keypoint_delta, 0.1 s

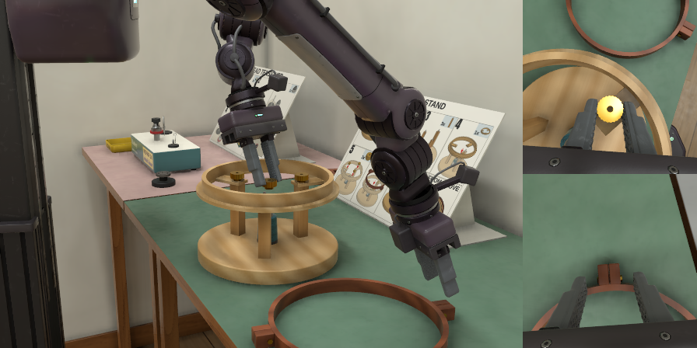R 270 404 836, 36 93 10, 26 0 -97, 48. L 10 292 1003, 27 91 -33, -77 0 -64, 26. Base. Camera 471, 0 27 96, 100 0 0

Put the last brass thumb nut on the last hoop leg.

R500499501 L492506510509499508491499493 B500500500
